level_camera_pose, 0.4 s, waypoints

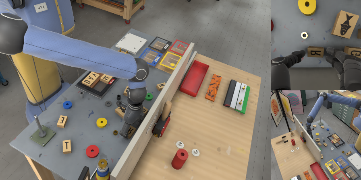R 73 897 572, -1 100 0, 52 0 86, 67, tips 0 -45 177, 15 44 178, -15 44 178. Base. Camera 938, 8 73 68, 99 -11 0
R518724393499600500552500586067t500500500i500500500m500500500 B500500500

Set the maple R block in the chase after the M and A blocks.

R518727393500600500552500586053t500508500i500492500m500492500
